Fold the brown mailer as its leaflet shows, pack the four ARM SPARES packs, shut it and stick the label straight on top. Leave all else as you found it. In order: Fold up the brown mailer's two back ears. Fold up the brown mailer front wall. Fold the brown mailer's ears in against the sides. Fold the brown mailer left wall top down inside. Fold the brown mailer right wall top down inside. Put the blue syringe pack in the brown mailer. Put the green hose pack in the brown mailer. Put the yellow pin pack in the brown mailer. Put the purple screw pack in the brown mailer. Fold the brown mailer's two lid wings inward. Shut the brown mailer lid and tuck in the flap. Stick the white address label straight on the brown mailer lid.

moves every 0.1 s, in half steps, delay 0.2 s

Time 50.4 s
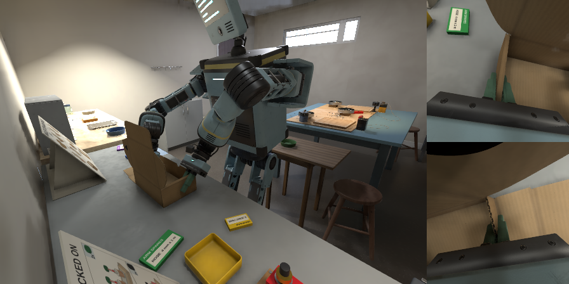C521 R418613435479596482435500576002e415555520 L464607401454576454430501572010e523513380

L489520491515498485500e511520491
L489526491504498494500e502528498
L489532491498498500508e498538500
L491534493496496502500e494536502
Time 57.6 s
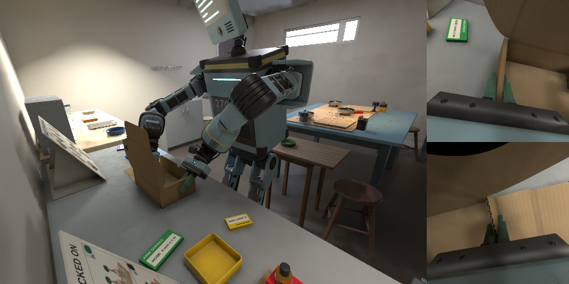C521 R418613435479596482435500576002e415555520 L462606400444565449433500574009e525518378

L495532490526496472500e515504491
L495532488519498481500
L493530486509496489500
L493534486
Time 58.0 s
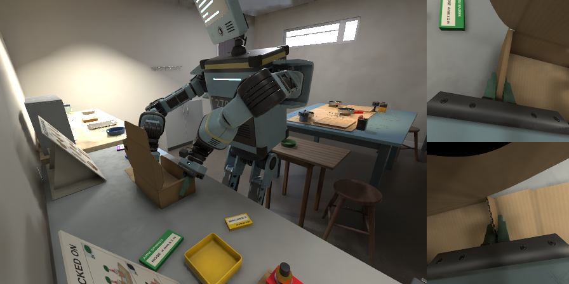C521 R418613435479596482435500576002e415555520 L462609400457581461433500574009e529517376

L493536484
L493536484
hold
hold
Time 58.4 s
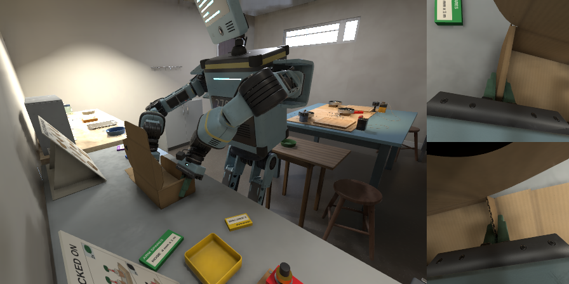C521 R418613435479596482435500576002e415555520 L462610400459584464433500574009e529517376

L493534482496498496500
L493536482494498494500
R500532504502498500500 L493538480492496495500
L493540480489496493500
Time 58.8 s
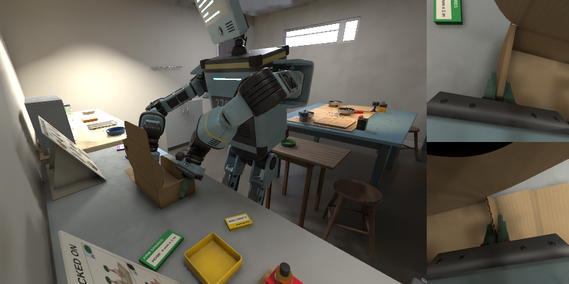C521 R418613435479596482435500576002e415555520 L462610400460584464433500574009e528517376

hold
hold
hold
L493540480492494495508
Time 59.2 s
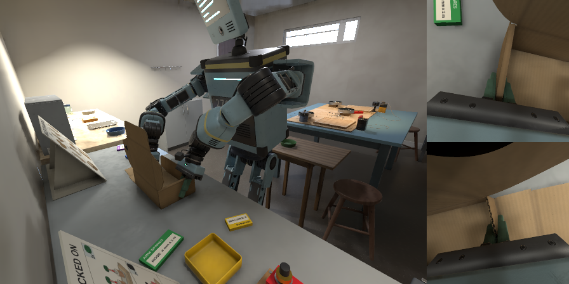C521 R418613435479596482435500576002e415555520 L463610400461584463434502575009e528517377

L493542480
hold
L491542481
hold
hold
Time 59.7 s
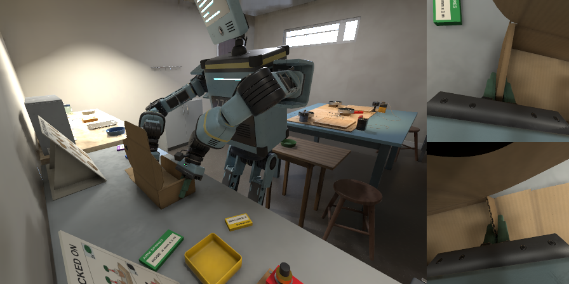C521 R418613435479596482435500576002e415555520 L463611400462585464434503575010e527517377

hold
L491544481492494497510
L491544481492494497504
L491544481
L489542481490494501500
L489542481
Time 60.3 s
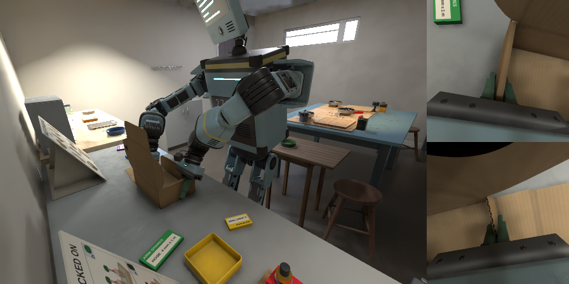C521 R418613435479596482435500576002e415555520 L463611400464586464434504575014e527517377

hold
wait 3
R500532502502498500506 L489526485494496504503
L491510491496498506504
L493496492497498508500
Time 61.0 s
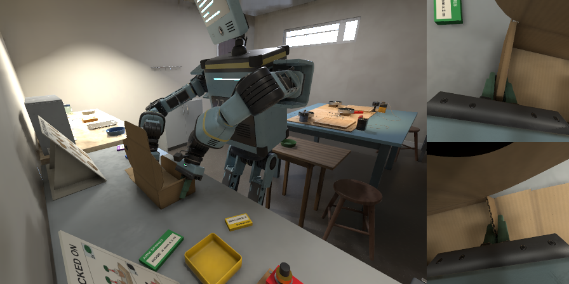C521 R418613435479596482435500576002e415555520 L463611400464586464434503575014e527517377

L496486496497498510500
R498532502502500500500 L500480500486500521500
L502478504472500530500
L502488504468500532500
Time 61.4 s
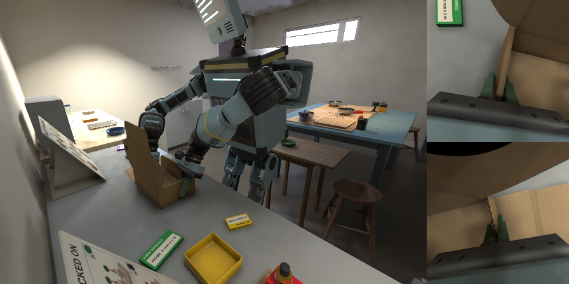C521 R418613435479596482435500576003e414555520 L463607399456581461433500575018e529516375

L500496502470500532500e477534516
L496506496480500522500e466510523
L489510491491500511497e460486527
L485508485496500504500e475484518
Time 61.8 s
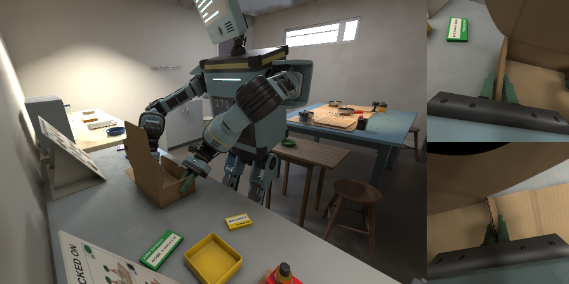C521 R418613435479596482435500576003e415555520 L463605400440560447434500575018e525521379

L487508485500500500496e492494507
L493508488
L497508492500498498497
L499508492
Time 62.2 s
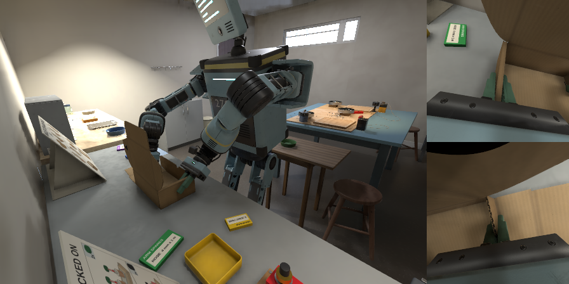C521 R418613435478596482435500576003e415555520 L461605398438557446434499575011e522518381

L500508494500498498497
hold
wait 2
L498514494509498489500
L497518492517500481500e519494487
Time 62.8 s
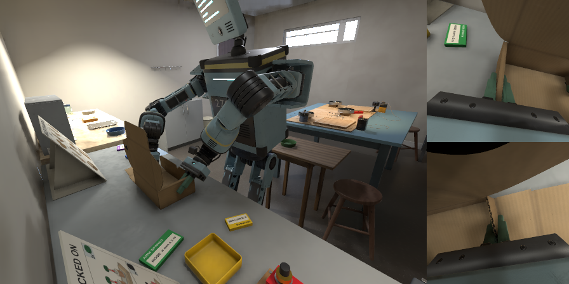C521 R418613435478596482435500576003e415555520 L461605398438557446434500575009e522518381

L497522492522498474506e529502480
L497526492526498472500e530506478
L495530492526498472500e525508484
L495530490524498474500e512504493
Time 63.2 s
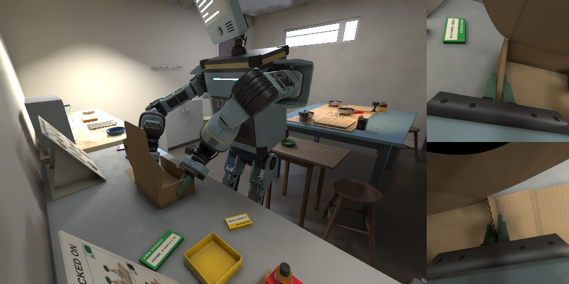C521 R418613435478596482435500576003e415555520 L461606398446569453434500576009e527517377

L493532488519496481500e502502500
L493534488511496487500e496510500
L493536486
L495538486
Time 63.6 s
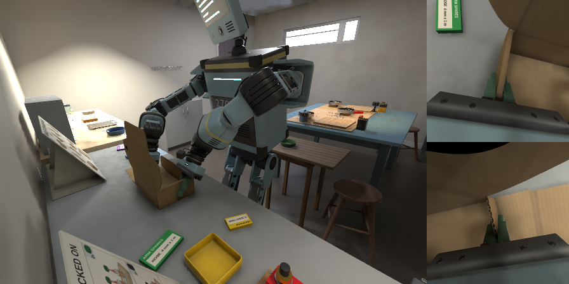C521 R418613435478596482435500576003e415555520 L461609398456582463435499576010e529516376

L495538486
hold
hold
hold
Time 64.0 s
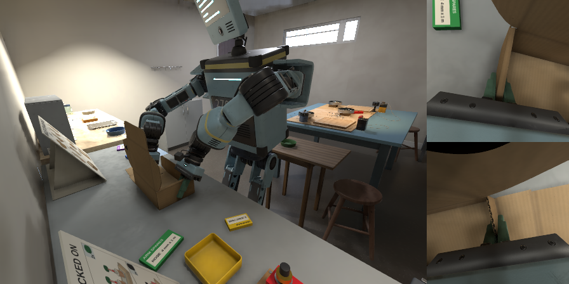C521 R418613435478596482435500576003e415555520 L461610398458583464435500576009e529517376

L493534486496496502500
L493534486492496507500
L493534486491496509500
L493536486491498511500
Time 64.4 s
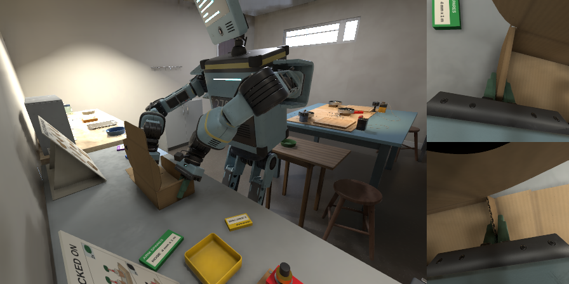C521 R418613435478596482435500576003e415555520 L461610398458583464435500576009e529517376

hold
L493536486491498509500
hold
hold
L493536486489498511500
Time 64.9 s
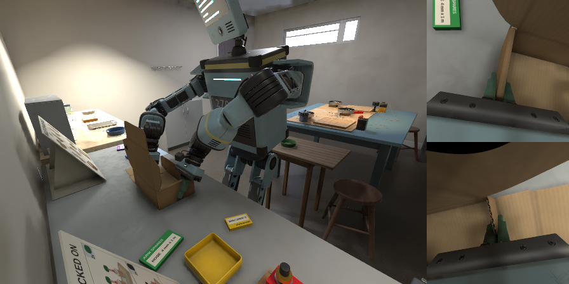C521 R418613435478596482435500576003e415555520 L461610398457582463434499575009e529517376

L493536486487498513500
L493536486485498513500
L493536486483498515500
hold
hold
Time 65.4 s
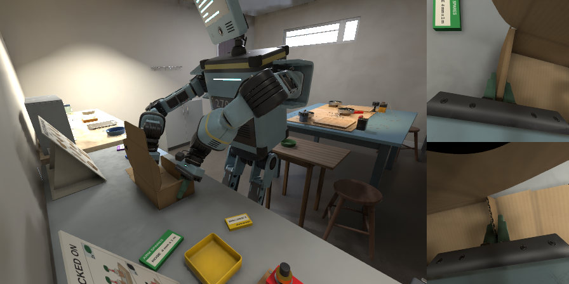C521 R418613435478596482435500576003e415555520 L461610398455581462434499575009e529518376

hold
L493538490
L491538493485498513500
L488538495
L486538497483498515500
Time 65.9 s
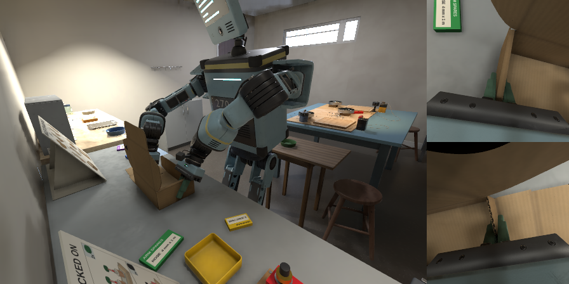C521 R418613435478596482435500576003e415555520 L460610398454580461434499575009e529518376

hold
hold
hold
hold
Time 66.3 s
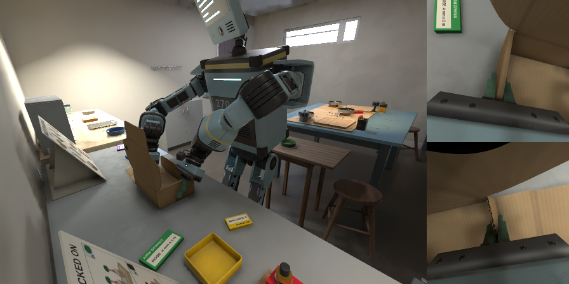C521 R418613435478596482435500576003e415555520 L460609398453579461434499576009e529519376

hold
L490538497485498511509
L492538495
L492538495487498511500
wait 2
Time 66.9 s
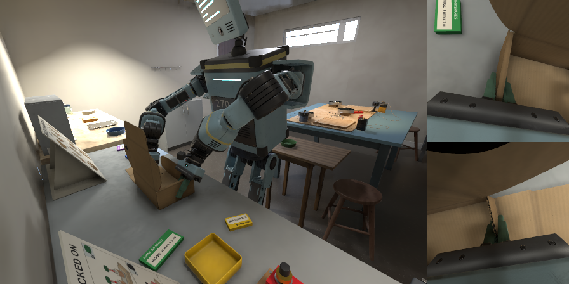C521 R418613435478596482435500576003e415555520 L460609397452578460434499575010e529519376

hold
hold
L494540494487498509510
L494540494487498509504
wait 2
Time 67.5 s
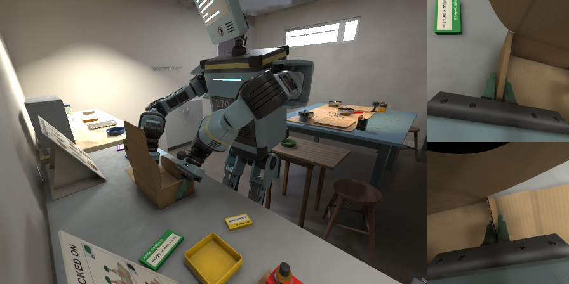C521 R418613435478596482435500576003e415555520 L460609397451577459435498576020e529519376

hold
hold
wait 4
L498528498492498503503
L500512500492498503504
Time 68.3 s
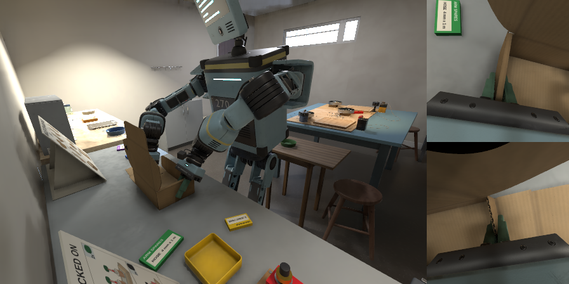C521 R418613435478596482435500576003e415555520 L460609397451577459435498576014e529519375

L504496502
L506484506487500511500
L509486507478500522500
L508492505472500528500e473518518
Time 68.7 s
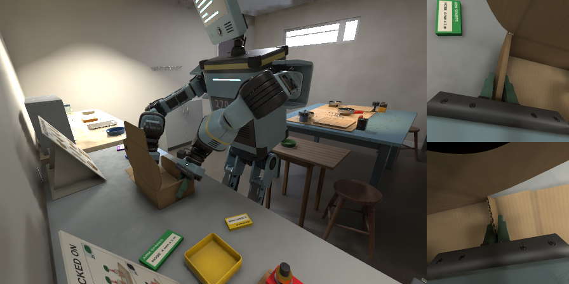C521 R418613435478596482435500576003e414555520 L461607398451577459435499576018e530518375

L500504504478500524500e448490536
L490508495487500515500e441470544
L485508485e462476529
L487512483500498500496e487494509
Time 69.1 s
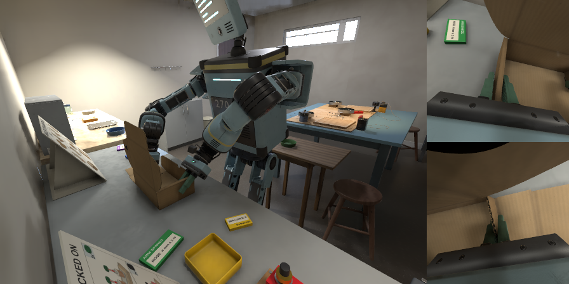C521 R418613435478596482435500576003e415555520 L462605399438559448435500576018e521516381

hold
L495508490500500498496
hold
L498508494500500498497
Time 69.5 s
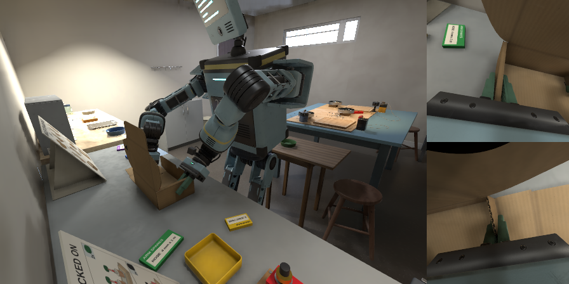C521 R418613435478596482435500576003e415555520 L460605397437557447435499576011e520515382

hold
hold
hold
L498514494509498489500e515504489
L498520494518498479500e529502480
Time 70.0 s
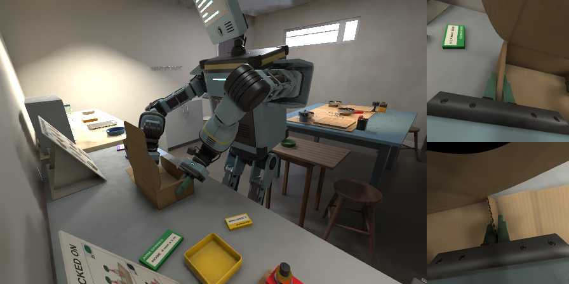C521 R418613435478596482436500576003e415555520 L460605397437557447436500576009e520514382

L497524492524498472500e530502478
L497530492526498470500e527506480
L495532492526498470500e523510484
L493534488524498472500e517514489
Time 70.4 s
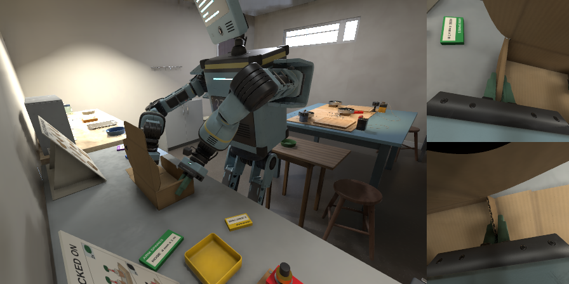C521 R418613435478596482436500577003e415555520 L460607397446571455436500577009e526514378

R500532504 L495534486516498479500e508522493
L495536484505496488500e502530496
L497540482499496492500e498536500
L499542480496496494500e498538502
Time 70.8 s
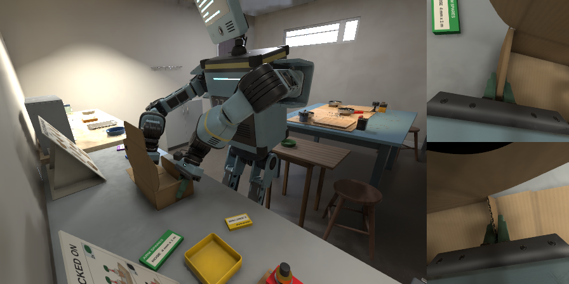C521 R418613435478596482436500577003e415555520 L460609397458584465437500578009e529516376

L499542480e494534502
hold
hold
hold
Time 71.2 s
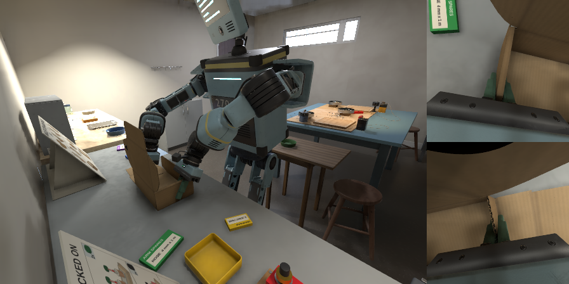C521 R418613435478596482436500577003e415555519 L460610397458584465437501578009e530518375

L500540478
L502540476
L504542474
L506542471
hold
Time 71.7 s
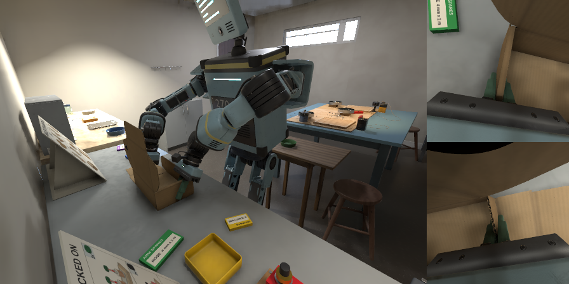C521 R418613435478596481436500577003e415555519 L460610397459584466437501578009e530518375

hold
L506542471492496499495
L506542471492496501497
L506544471490494503500
L506544471490494503509
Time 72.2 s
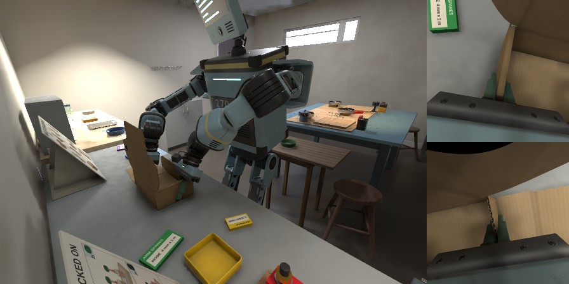C521 R418613435478596481436500577003e415555519 L460610397459584466437501578009e530518375

hold
L504544472490498503500
hold
hold
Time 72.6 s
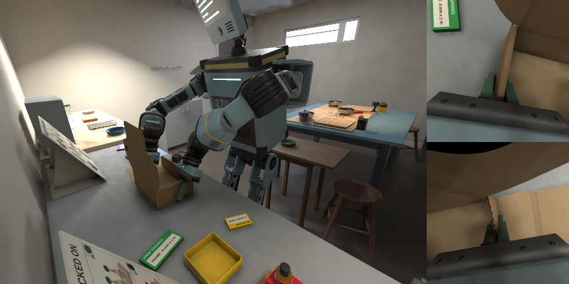C521 R418613435478596481436500577003e415555519 L461611397460584464435502576018e530518375

hold
hold
hold
R500532504504496500490 L502542474492500507482
hold
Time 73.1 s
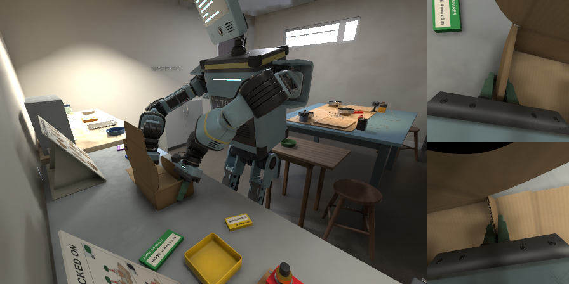C521 R418613435478596481436500577003e415555519 L461611396461584463435503576018e529518376

hold
hold
hold
hold
R500528504502496500511 L504538474
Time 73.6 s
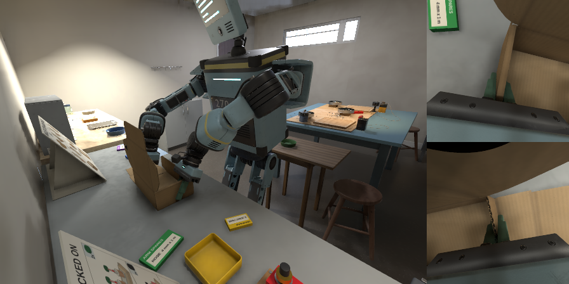C521 R418613435478596482436500577002e415555519 L460611397459585466437501577009e530518375

R500522502502498500500 L505532480492496501500
R500516502502498500524 L503526484
R498508500 L503520490494496498500
R501494508504502500503 L503518492496496498500
R513470513
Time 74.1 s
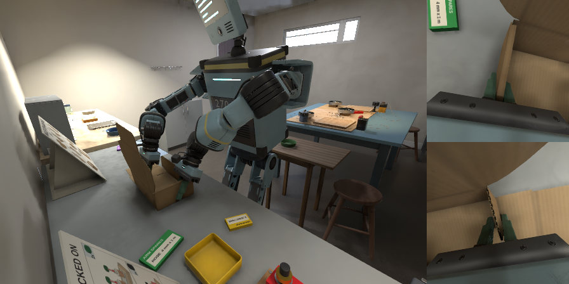C521 R419613434478596481435500576026e415555520 L460611397460585466436501577009e530518375

R527448518504502498500 L502518494
R532444528508502493500
R537444539511502489485e487472511
R542442559515502483500
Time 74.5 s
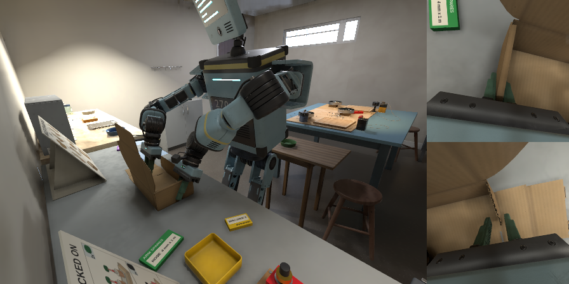C521 R423604438479596484436499577029e413552521 L460611397460585465436501577009e530518375

R550454581516502479487
R563478598518500479500
R559512596517500483495
R539548571513500487500
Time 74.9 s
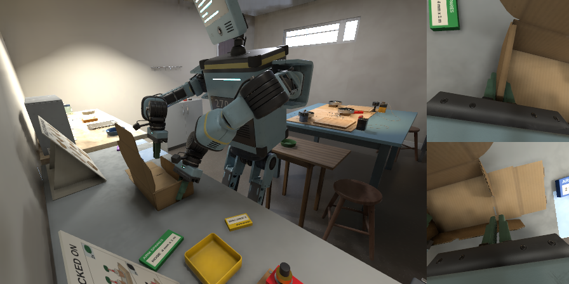C521 R433591452491599493437500578005e410548528 L460611397461585466436501577009e530518375

R505566542509500489500
R467564508
R442550480e500502504
R437530459
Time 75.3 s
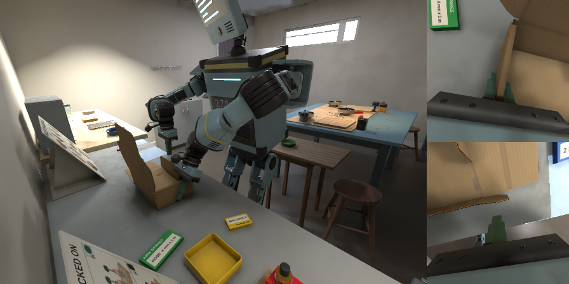C521 R438600465499600500437499577000e411553537 L460611397461585466436501577009e530518375

R449518440
R470516422
R498518416500500502500
R525520424
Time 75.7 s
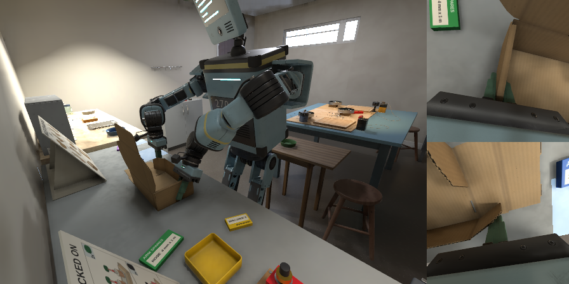C521 R427606455500600501437500577000e412553528 L460611397461585465435501576009e530518375

R544518441
R551514462
R551512480e516508471
R541510491
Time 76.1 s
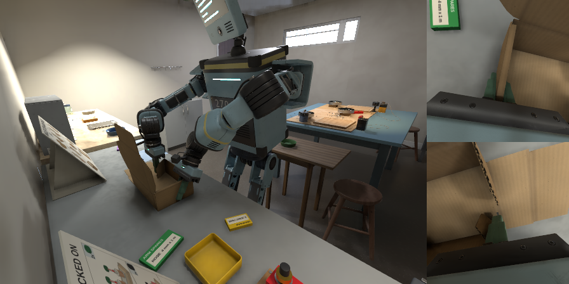C521 R433609441499600501437499577000e417556514 L460611397461585465435501576009e530518375

R516504497
R482504501
R451500516
R433498539
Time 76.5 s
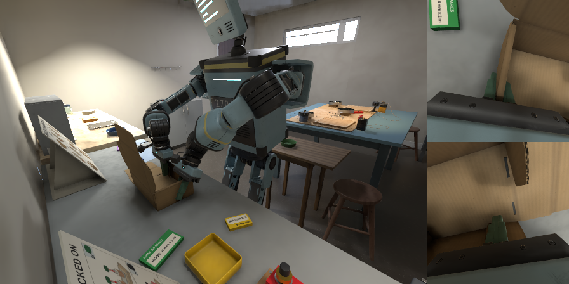C521 R439611439499600501437499577000e418556513 L460611397461585466435501576009e530518375

R424490554496500494500
R420482558485500485500
R416478554472500476500
R407476549463500467500
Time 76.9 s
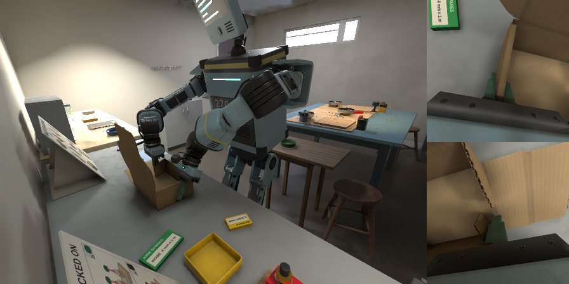C521 R424608448502600497437504577000e412553529 L460611397461586466436501576009e530518375

R412480553457500461500
R422488564453500457500
R435494569455500459500
R444494562459500465500
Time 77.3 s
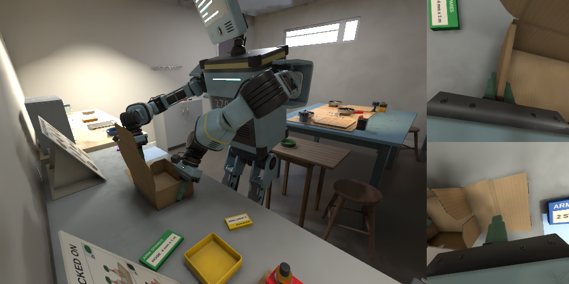C521 R405603461527591468443542571000e412551555 L460611397461586466436501576009e530518375

R463496541472500476500e509500535
R483500517487500489500
hold
hold
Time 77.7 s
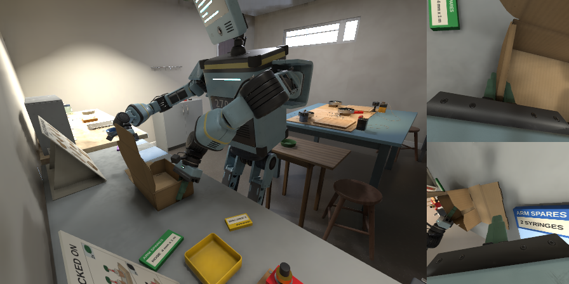C521 R395602473544571446455570556000e414551564 L460611397461586466436501576009e530518375

R500502498
hold
hold
R498504496
hold
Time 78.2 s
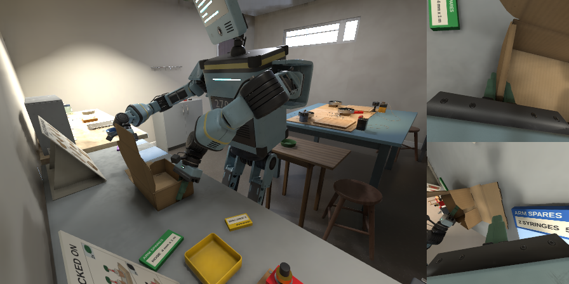C521 R395601472545571446455570555000e414552564 L460611397461586466436501576009e530518375

hold
hold
R496502496 L500514494500498504500
R492502495500498500500 L500512494505498508500
R492500495 L500510494509500511500
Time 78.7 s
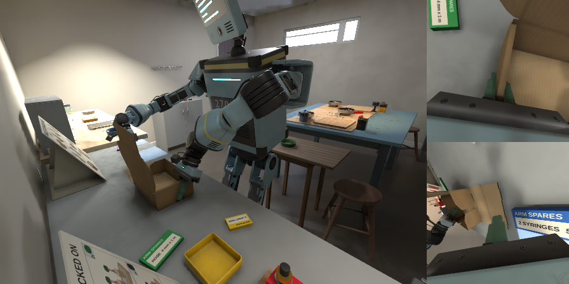C521 R395602472545571446455570555000e414552564 L460611397461586466436501576009e530518375

R492500495 L500506496513500513500
R493502492500498500500 L500504496513500513500
R497506490 L498502496511500511500
R514512475 L498502498506502506500
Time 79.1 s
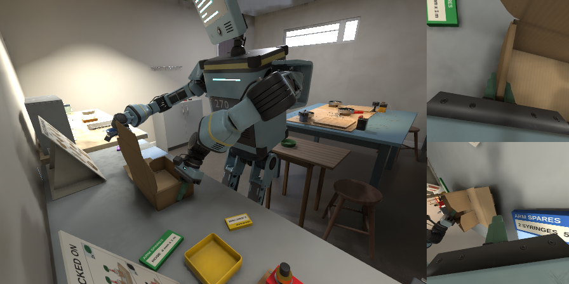C521 R393602471545571446454570554000e414552561 L461611396454585474435488575009e537520372

R531518460
R539512455 L500504500498500500500
R537504457 L500506500494500496500
R531494464 L500508500489500493500
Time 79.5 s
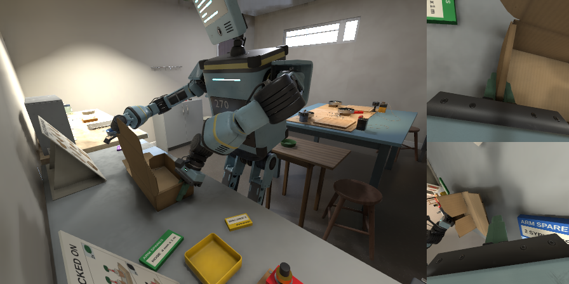C521 R397604464546571446454570554000e414555557 L461611396453585477436485575009e538520371

R532492468 L496512506485500491500
R526490472 L494514506485502493500
R522486476 L496516504488500495500
R522484474500500500500 L496516504492500501500
